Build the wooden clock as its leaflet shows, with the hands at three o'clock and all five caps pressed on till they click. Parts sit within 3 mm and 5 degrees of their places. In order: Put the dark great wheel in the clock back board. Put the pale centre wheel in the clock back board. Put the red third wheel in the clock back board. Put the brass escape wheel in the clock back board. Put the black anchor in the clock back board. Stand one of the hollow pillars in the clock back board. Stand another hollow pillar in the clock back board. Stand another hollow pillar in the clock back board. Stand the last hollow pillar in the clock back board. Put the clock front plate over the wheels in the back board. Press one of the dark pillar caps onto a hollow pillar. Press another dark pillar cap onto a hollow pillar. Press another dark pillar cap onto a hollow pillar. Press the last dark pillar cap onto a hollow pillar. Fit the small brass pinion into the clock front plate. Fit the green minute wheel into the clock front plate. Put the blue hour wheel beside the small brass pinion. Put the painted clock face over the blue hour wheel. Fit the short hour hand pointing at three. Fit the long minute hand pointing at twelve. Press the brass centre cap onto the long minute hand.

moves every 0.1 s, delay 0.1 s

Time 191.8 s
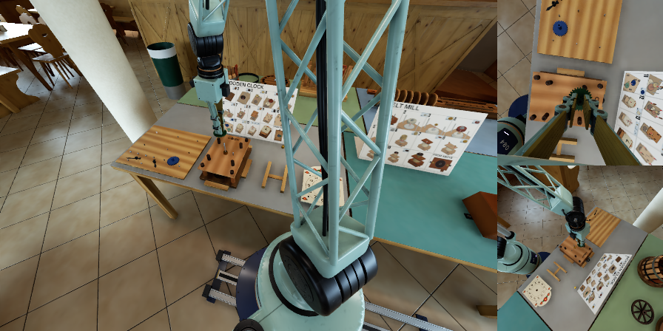C551 R471621405498600502529498596016e509453332 E470550

R531506465
R524515473
R515523484
R507529493
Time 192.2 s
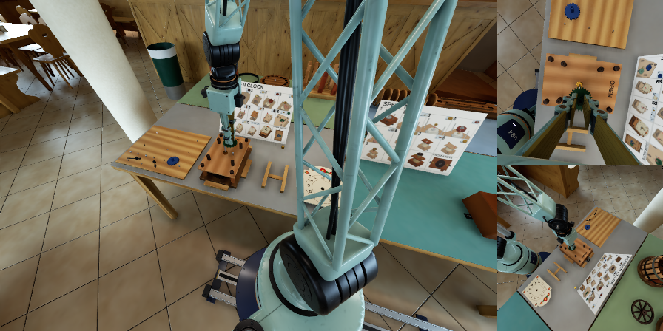C551 R482624393498600502529499596016e516449323 E470550

R502526498
R500520500
R500510500
R500504500
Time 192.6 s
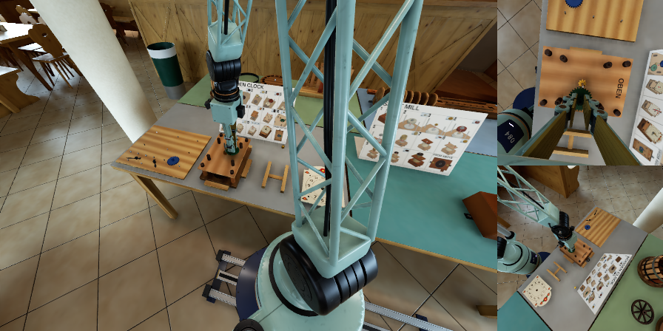C551 R484635391500600500529500596016e512452331 E470550

hold
hold
R500500500
R500502500
R501504501
